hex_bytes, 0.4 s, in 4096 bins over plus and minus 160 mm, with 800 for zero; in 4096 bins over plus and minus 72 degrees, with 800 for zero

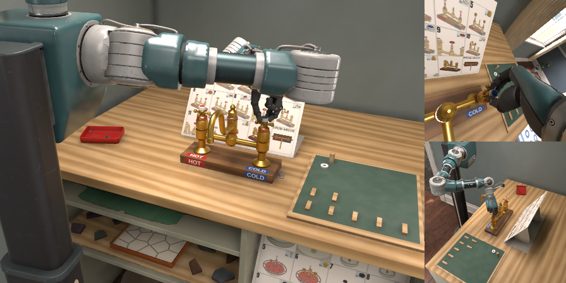R 162 464 1096, 1 100 -1, 93 0 37, 13, tips 15 32 124, 24 59 124, 6 61 125, -10 43 56, -22 41 51. Base. Camera 1512, 1 45 89, 100 -2 0

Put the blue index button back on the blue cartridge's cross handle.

8018047DA800800800D257DD6E185E81788B82A80289E83B800800800800800800800800800
